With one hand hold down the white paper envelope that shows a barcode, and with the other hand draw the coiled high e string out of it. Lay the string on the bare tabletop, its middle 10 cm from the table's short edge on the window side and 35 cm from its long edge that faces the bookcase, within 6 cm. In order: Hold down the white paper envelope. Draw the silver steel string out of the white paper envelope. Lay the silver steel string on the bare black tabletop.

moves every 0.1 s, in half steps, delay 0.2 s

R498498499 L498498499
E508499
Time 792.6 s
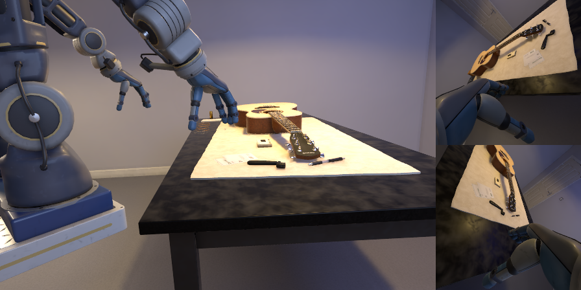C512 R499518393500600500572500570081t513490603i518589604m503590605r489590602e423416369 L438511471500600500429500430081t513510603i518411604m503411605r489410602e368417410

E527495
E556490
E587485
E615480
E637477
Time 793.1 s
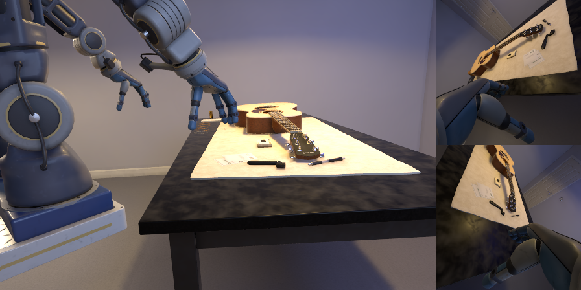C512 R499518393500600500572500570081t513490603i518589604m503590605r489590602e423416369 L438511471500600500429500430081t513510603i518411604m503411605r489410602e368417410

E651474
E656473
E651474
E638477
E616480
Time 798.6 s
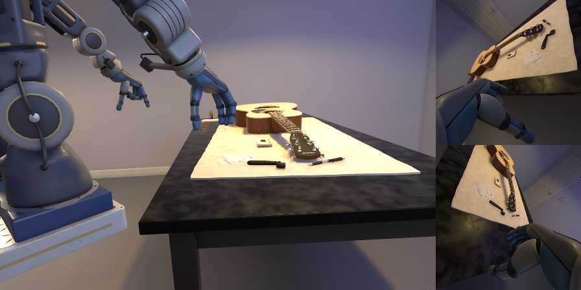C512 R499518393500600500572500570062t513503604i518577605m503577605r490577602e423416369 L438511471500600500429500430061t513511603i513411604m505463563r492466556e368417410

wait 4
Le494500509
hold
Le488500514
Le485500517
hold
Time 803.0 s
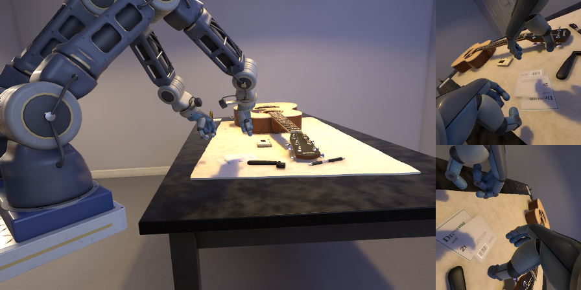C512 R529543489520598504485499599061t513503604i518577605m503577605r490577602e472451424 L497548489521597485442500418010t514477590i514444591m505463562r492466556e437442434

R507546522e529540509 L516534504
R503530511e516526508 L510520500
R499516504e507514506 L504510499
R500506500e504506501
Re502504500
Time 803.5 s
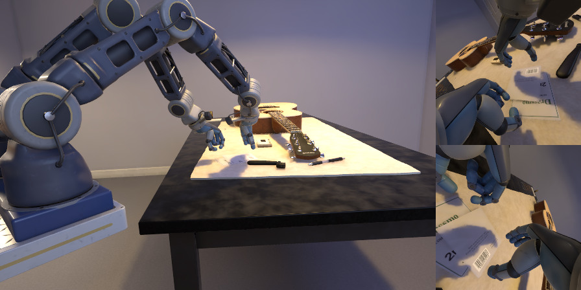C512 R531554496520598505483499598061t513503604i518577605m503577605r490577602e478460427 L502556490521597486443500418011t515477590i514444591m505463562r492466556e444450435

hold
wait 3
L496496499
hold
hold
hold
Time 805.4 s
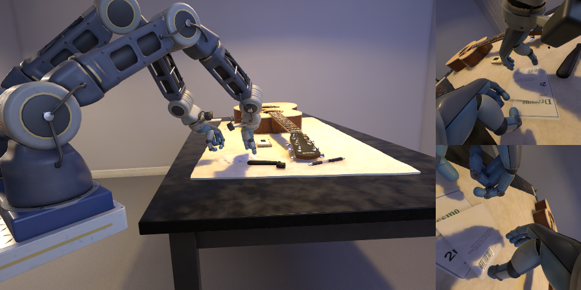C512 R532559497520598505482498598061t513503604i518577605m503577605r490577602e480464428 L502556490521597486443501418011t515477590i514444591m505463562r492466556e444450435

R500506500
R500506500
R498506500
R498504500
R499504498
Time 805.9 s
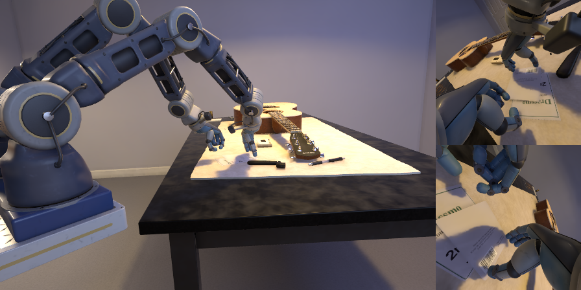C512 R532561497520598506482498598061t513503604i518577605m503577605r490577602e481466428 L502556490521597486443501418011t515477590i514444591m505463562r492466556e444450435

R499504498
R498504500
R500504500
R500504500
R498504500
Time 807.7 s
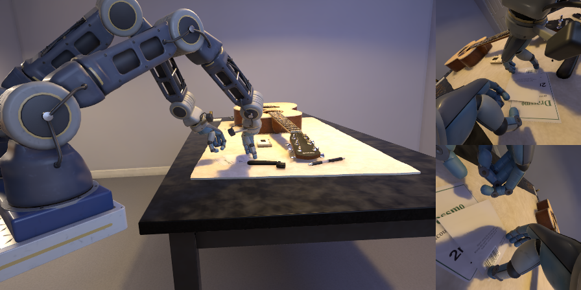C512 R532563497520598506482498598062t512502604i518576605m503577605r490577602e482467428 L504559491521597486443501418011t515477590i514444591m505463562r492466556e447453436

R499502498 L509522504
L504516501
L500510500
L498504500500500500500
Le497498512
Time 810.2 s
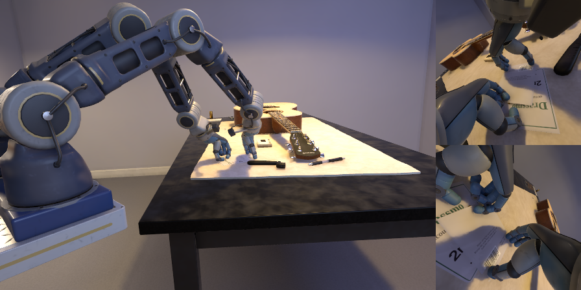C512 R532563497520598506482498598062t512502604i518576605m503577605r490577602e482467428 L507566491521597486443500418011t515477590i514444592m505463562r492466556e450458437

hold
hold
Lt500496501i500501500
Lt500496500
Lt500496500i500501500
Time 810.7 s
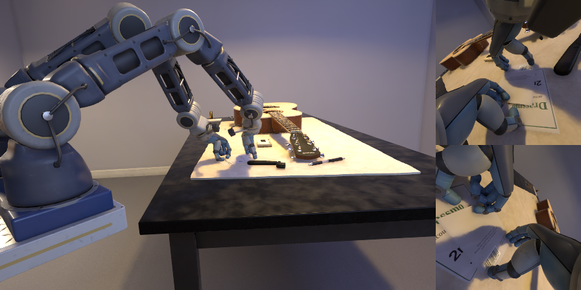C512 R532563497520598506482498598062t512502604i518576605m503577605r490577602e482467428 L507566491521597486443500418011t515477590i514444592m505463562r492466556e450458437

Li500501500
Lt500498500
Lt500501500
Lt500501499i501503499m500500499r500500499
Lt500501500i500503500m499500500r500500499
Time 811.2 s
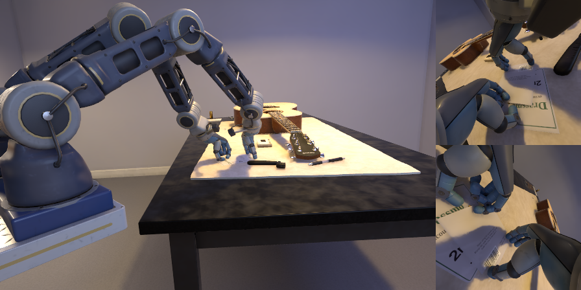C512 R532563497520598506482498598062t512502604i518576605m503577605r490577602e482467428 L507566491521597486443500418007t515473591i514443592m505463562r492466556e450458437

Lt500498500i501505500m499500500r499500500
Li499500500m500500501r500500501
Li500500499
Lt500498500
hold
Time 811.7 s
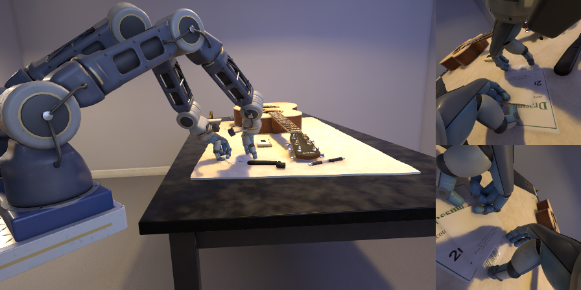C512 R532563497520598506482498598062t512502604i518576605m503577605r490577602e482467428 L507566491521597486443500418006t515472590i514444592m505464562r491466556e450458437

Lt500503500
Lt500501499i500504499m500500499r500500499
Lt500498498i501506498m500500497r500500497
Lt500496498i501507498
Lt500501501i500501501m500500501r500500501
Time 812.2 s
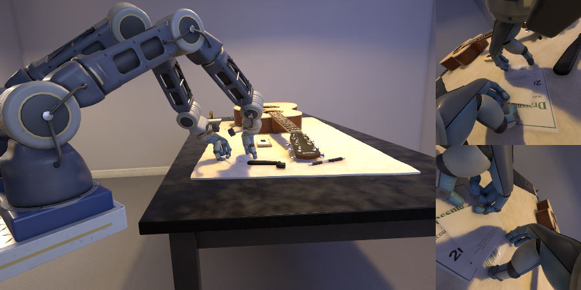C512 R532563497520598506482498598062t512502604i518576605m503577605r490577602e482467428 L507566491521597486443500418006t515472590i514444591m505464562r492466556e450458437

Lt500499502i500503502r500500502
Li500503502
Lt500498501i501504501
Lt500497500i501505500
Lt500497500i501505500
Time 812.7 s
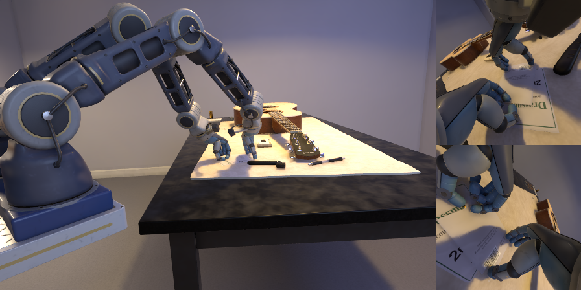C512 R532563497520598506482498598062t512502604i518576605m503577605r490577602e482467428 L507566491521597486443500418001t515470591i515449592m505464562r492466555e450458437

Lt500497500i500505500
Lt500497500i500505500
Lt500496500i501505499
Lt500501499
Lt500498498m500500499
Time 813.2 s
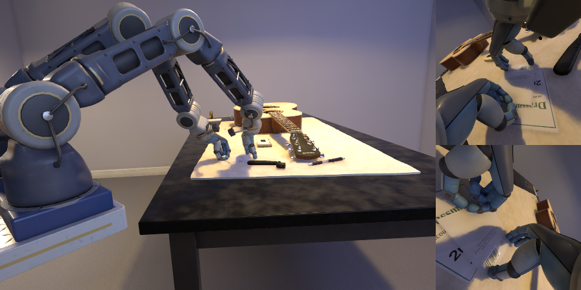C512 R532563497520598506482498598062t512502604i518576605m503577605r490577602e482467428 L507566491521597486443500418000t515467591i516455592m505464562r492466556e450458437

Lt500495497i500506497m500500498r500500498
Lt500493497i500506497m500500497
Lt501493496i501506496m500500497r500500497
Lt501492496i501507496m500500497
L496500499m500500497r500500498
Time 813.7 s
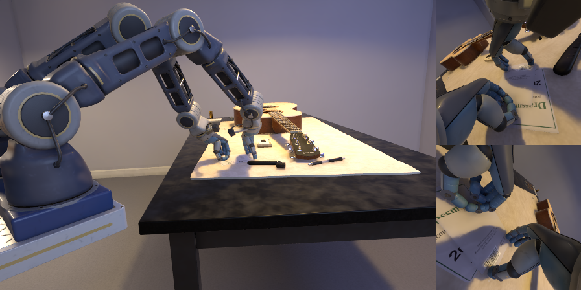C512 R532563497520598506482498598062t512502604i518576605m503577605r490577602e482467428 L507566491521597485443500418000t514467591i516456592m505463560r492466554e450458437

L496500499498500500500r500500498
L492500498m500500497r500500498
L490498500
L485498500m500500498r500500498
L482498500t501493496i501506496m500500498r500500498
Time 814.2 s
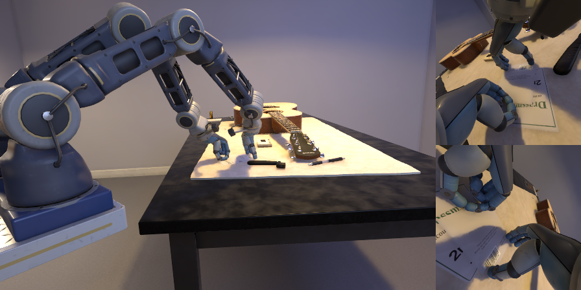C512 R532563497520598506482498598062t512502604i518576605m503577605r490577602e482467428 L507566490521596485443500418000t514467591i516456592m505463556r492466551e449458437

L480496497t501496498i501504498m500499498
L478496497m500499499r500499499
L474496496m500500501
L468494494t500496498m500500502r500499501
L465494493
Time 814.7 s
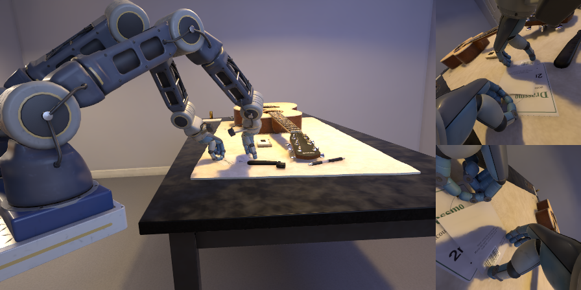C512 R532563497520598506482498598062t512502604i518576605m503577605r490577602e482467428 L501566490521596485443500418000t515467591i516456592m505463553r492465548e448456436

L459494492
L455496491e496492484
L451494492
L447490491
L447488489
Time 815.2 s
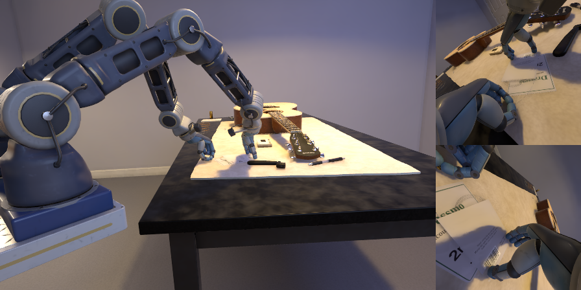C512 R532563497520598506482498598062t512502604i518576605m503577605r490577602e482467428 L491565488521596485443500418000t514467591i516456592m505463555r492465549e447453432

L449482489
L454472493
L462460495
L474446496e456454493
L486436497
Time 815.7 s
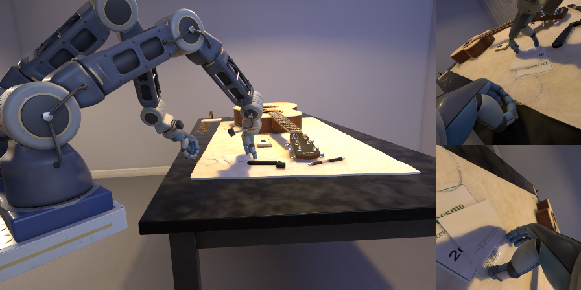C512 R532563497520598506482498598062t512502604i518576605m503577605r490577602e482467428 L477559486522596485443500418000t514467591i516456592m505463555r492465550e440445431

L500428498
L510424502
L516424502
L520430503
L520442503
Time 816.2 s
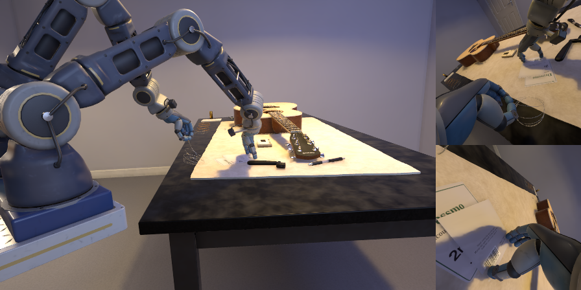C512 R532563497520598506482498598062t512502604i518576605m503577605r490577602e482467428 L477541486521596485443500418000t514467591i516456592m505463555r492465550e422430432

L516456504
L510472502
L504486499
L502494499500500500500
hold
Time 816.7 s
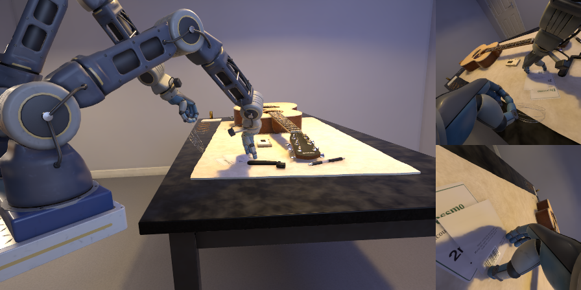C512 R532563497520598506482498598062t512502604i518576605m503577605r490577602e482467428 L481529487521596485443500418000t514467591i516456592m505463555r492465550e412426436

hold
hold
hold
L499500498
L499502498
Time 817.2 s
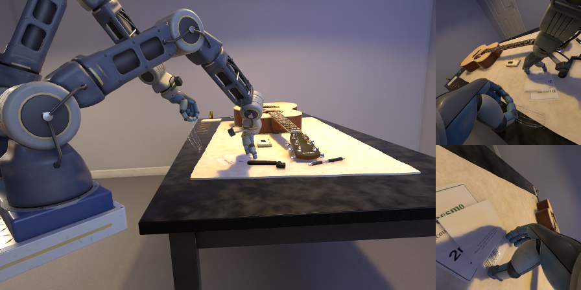C512 R532563497520598506482498598062t512502604i518576605m503577605r490577602e482467428 L481529487521597485443500418000t514467591i516456592m505463555r492465550e412426436

hold
hold
hold
hold
hold
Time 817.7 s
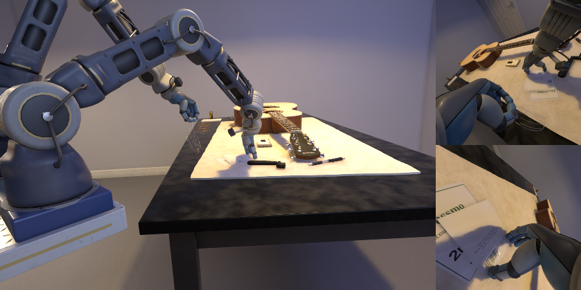C512 R532563497520598506482498598062t512502604i518576605m503577605r490577602e482467428 L481529487521597485443500418000t514467591i516456592m505463555r492465550e413426436

hold
hold
hold
hold
hold
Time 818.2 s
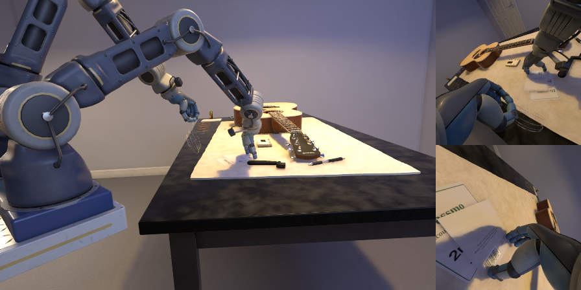C512 R532563497520598506482498598062t512502604i518576605m503577605r490577602e482467428 L481529487521597485443500418000t514467591i516456592m505463555r492465550e413426436

hold
hold
hold
hold
hold
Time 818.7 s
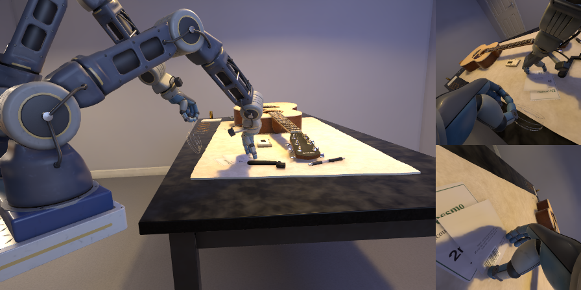C512 R532563497520598506482498598062t512502604i518576605m503577605r490577602e482467428 L481529487521597485443500418000t514467591i516456592m505463555r492465550e413426436

hold
hold
hold
hold
hold
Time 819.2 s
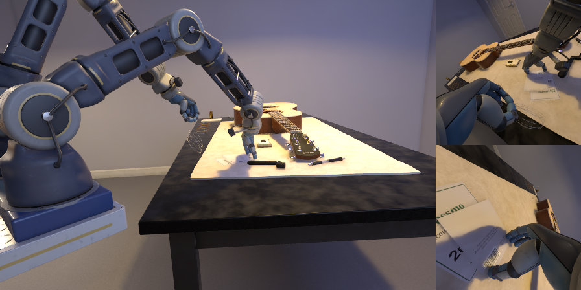C512 R532563497520598506482498598062t512502604i518576605m503577605r490577602e482467428 L481529487521597485443500418000t514467591i516456592m505463555r492465550e413426436

hold
hold
hold
hold
hold
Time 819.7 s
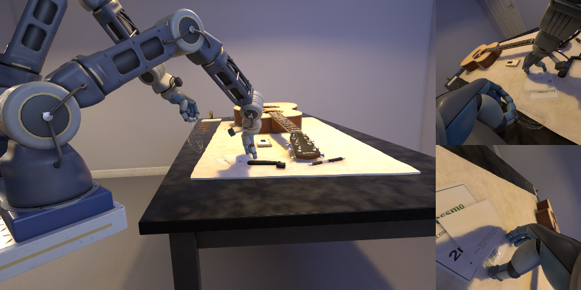C512 R532563497520598506482498598062t512502604i518576605m503577605r490577602e482467428 L481529487521597485443500418000t514467591i516456592m505463555r492465550e413426436

R499488498t500493500i500507500m500506500r500507500
R499470496t501485498i500514498m500513500r500510500
R501440488500504500500
R504420474501508502500t500493499r500506500 L499498498
R509422449501516504500i500501500r500504500 L502498492
R515436423500524506500r500503500 L508498485
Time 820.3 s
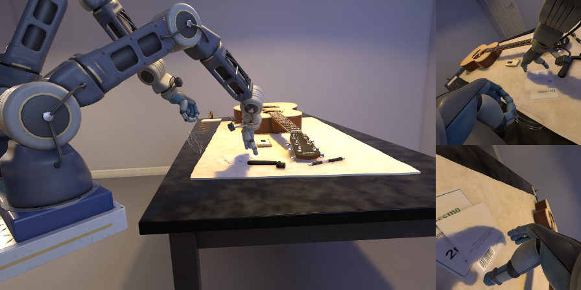C512 R532554496520598505484498599081t513489603i518589604m503589605r489586602e478459425 L481529487521597485443500418000t514467591i516456592m505463555r492465550e413426436

R517446409500528508500 L518496478
R518454405500528508500t500501500e482450456 L529496466
R518460403500530508500e484456459 L539496452
R519464402502530509500e486460457 L548494440
R519466402502530509500 L556492432
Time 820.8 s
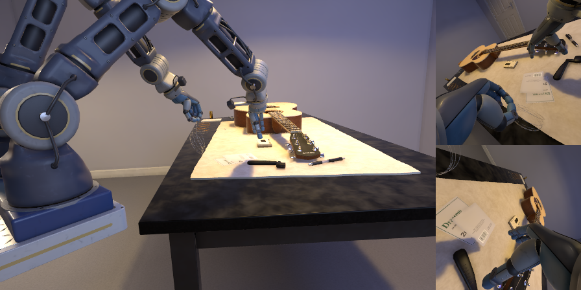C512 R537538473514599502508497600081t512489603i518589604m503590605r489590602e474444413 L487529480521597485443500418000t514467591i516456592m505463555r492465550e416426431

R519468402500530508500 L560494426
R519470402500530506500 L560496426
R519470400500530506500 L562496425
R519472400500530506500 L562496425e525518475
R519472402500530506500 L562496425e526518480
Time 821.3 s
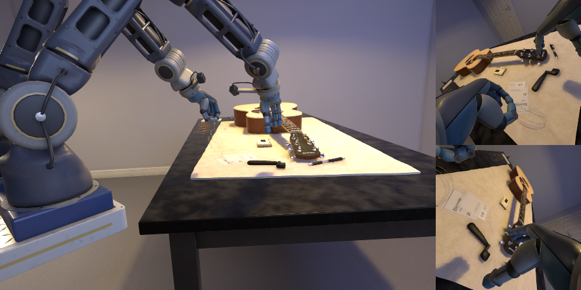C512 R542530446507600500537497593081t512490603i518589604m503590605r489590602e470435401 L503528461521597485443500418000t514467591i516456592m505463555r492465550e423430420

R519474400501530504500 L562498427t501496498m500500501
R519476398501530504500 L560500424i500503498
R519476400499530504500 L560502424
R517478399500532502500 L562502427
R518480397500532500500 L562504427
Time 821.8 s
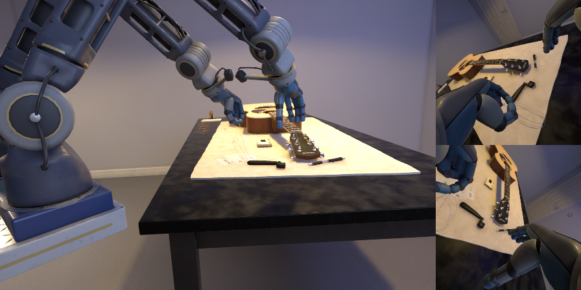C512 R548523418502600500562499579081t512490603i518589604m503590605r489590602e467430392 L521528441521597485443500418000t515467591i516456592m505463556r492465550e431436414

R517482399500532500500 L560506424
R519480400500532500500 L560508424e542544482
R519480398500530500500 L560512426e544546497
R518482397500530500500 L552522433e544550497
R517484399500532500500 L540530440i501504497m500500499e537550491
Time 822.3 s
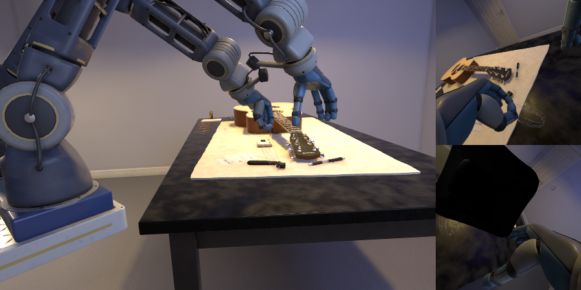C512 R554518390501600500583499556081t512490603i518589604m503590605r489590602e466428385 L538530420521597485443499418000t515467591i516456592m505463556r492465550e442447409

R517484401500532500500e510504476 L518532461t500495497i501505497r500500499e523534489
R518484405500528500500 L497532487i501504498m500500498e510516492
R515486417500524500500 L484548496t501496498e508512492
R510490435500520500500 L480566497t501497498i501503498m500501500e512518493
R505492456500514500500 L478570499m500500501r500500501e514522493
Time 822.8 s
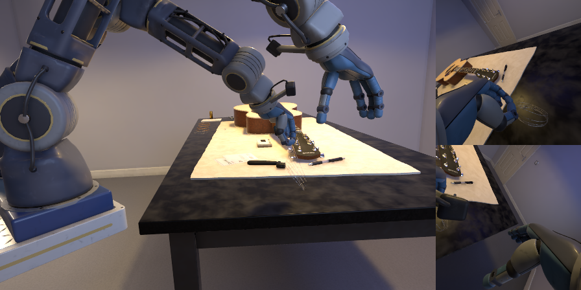C512 R559514363501600500595499531081t512490603i518589604m503590605r489590602e469430379 L545539410521597485443500418000t514467591i516456592m506463555r492465549e448455406

R502494474500508500500 L478570499e514524493
R500496490 L478564497m500500501e515524498
R499496498498502500500 L479556495e513522497
L478546497e509518496
R498498500500500500500 L478536497e506512500
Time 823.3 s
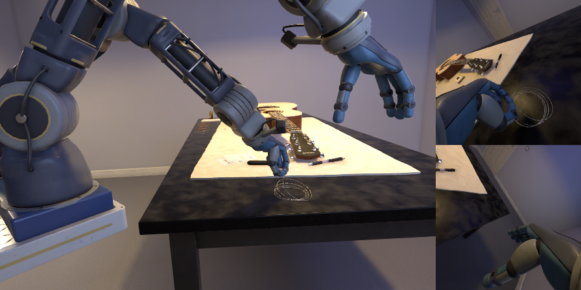C512 R561513355500600500598500522081t512490603i518589604m503590605r489590602e471430378 L540558409521597485443500418000t515467591i516456592m506463555r492465550e452461405

L478524497e502504500
L480514497
L486504497
L494498499
hold
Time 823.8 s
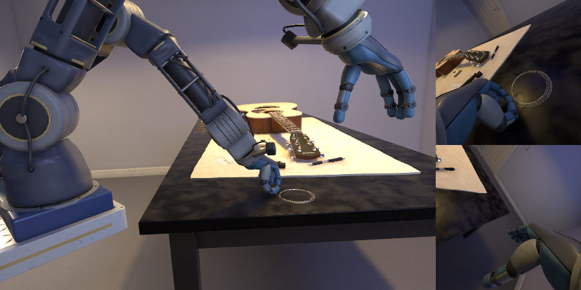C512 R561513354500600500598500521081t512490603i518589604m503590605r489590602e471431378 L534566408521597485443500418000t515467591i516456592m506463556r492465550e452463403

hold
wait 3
L498496501
hold
hold
hold
